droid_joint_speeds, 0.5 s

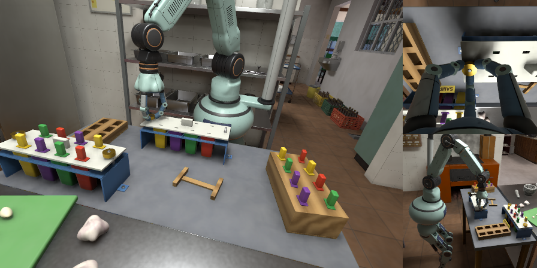R joints 25 16 115 5 42 -94, 377 -178 112, 0 0 -100, 42 91 0, 22, tips 0 -19 146, 17 8 146, -17 10 146. Torso joints 280. Base. Camera 947 177 383, -86 -24 -45, -31 95 8

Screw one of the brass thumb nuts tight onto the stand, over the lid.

[0.00, 0.00, 0.00, 0.01, -0.01, 2.03, 0.95, 0.000, -0.002, 0.000, 0.002, 0.004, 0.003, -0.002, -0.001, 0.001, 0.000, 0.000, 0.000, 0.000]
